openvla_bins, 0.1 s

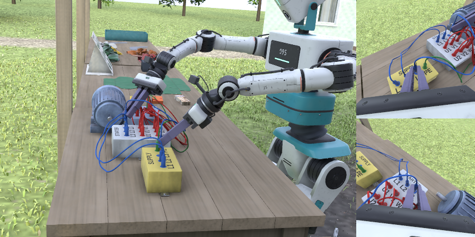R -184 -18 1501, -53 80 -29, -72 -25 65, 11. L -43 67 1254, -72 59 35, 24 -27 93, 11. Base. Camera 1369, 7 -96 -29

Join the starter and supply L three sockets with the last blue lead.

129 130 128 126 128 129 0 128 129 128 128 128 128 0 128 128 128
